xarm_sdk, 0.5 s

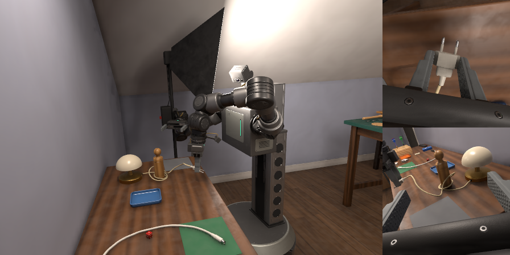R 509 -46 165, 57 82 -7, 82 -57 0, 110. L 491 310 68, 6 -4 -100, 45 89 -1, 34. Camera 809 1214 488, -30 -92 -24, -94 33 -5
right.set_servo_cartesian([509.5, -46.0, 164.8, 176.0, -85.9, 59.2])
right.set_gripper_position(850)
left.set_servo_cartesian([490.6, 309.9, 67.6, -179.5, 4.2, 153.1])
left.set_gripper_position(262)

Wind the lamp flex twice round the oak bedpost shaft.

right.set_servo_cartesian([509.3, -46.3, 164.9, 175.8, -86.0, 59.4])
left.set_servo_cartesian([532.5, 441.6, 64.3, -190.7, -2.9, 125.9])
left.set_gripper_position(1)
